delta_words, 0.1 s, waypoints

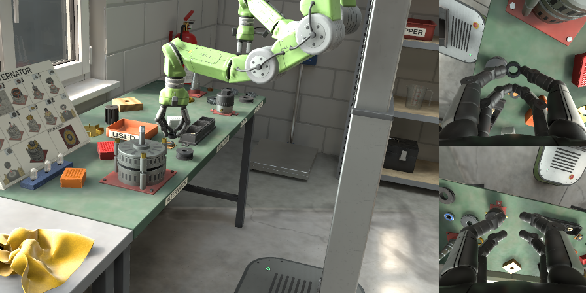R 122 372 1940, 0 100 0, -7 0 -100, 23, tips 18 -19 146, 18 20 147, -18 19 146, -18 -19 147. L -112 522 1474, 0 100 0, -100 0 -8, 22, tips 19 20 146, 18 -18 146, -18 -6 146, -18 5 146. Base. Camera 614, 3 36 93, 100 -8 0

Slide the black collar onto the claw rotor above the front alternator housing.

R near 1 tipaway 0 open 1t500500500i500500500m500499500r500500500 L left 10 up 19 near 30 cw 1 close 14t500489496i500514495m500516492r500484492 B500501500
